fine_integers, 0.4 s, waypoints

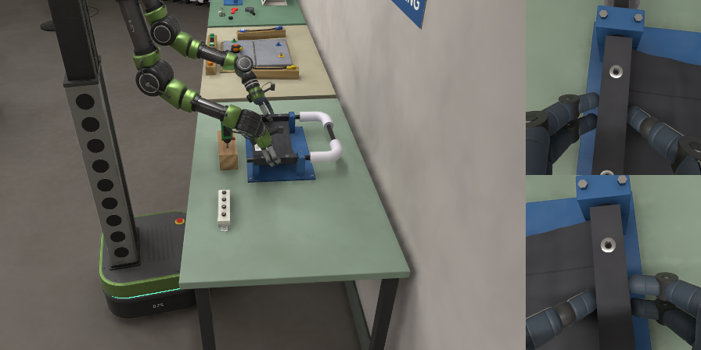R 533 -341 69, 44 -9 -89, -18 -98 0, 24, tips 0 -21 129, 12 20 130, -12 20 130. L 586 -26 82, 45 -8 -89, -17 -99 0, 24, tips 0 20 145, 12 -21 146, -12 -21 146. Base. Camera 151 -1790 1049, 18 80 -57, 97 -23 -1
53342,-34053,6896,29997,-2710,7124,2390,0,-2072,12885,1151,2029,13036,-1152,2027,13038,58594,-2639,8189,30031,-2565,7287,2411,0,2006,14495,1152,-2123,14632,-1152,-2109,14635,0,0,0

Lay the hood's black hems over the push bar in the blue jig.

53352,-34065,6855,30000,-2713,7117,3425,0,-2649,12881,1152,2429,13036,-1152,2427,13038,58612,-2659,8133,30033,-2568,7281,4170,0,2978,14492,1151,-2894,14630,-1151,-2880,14633,4,10,2
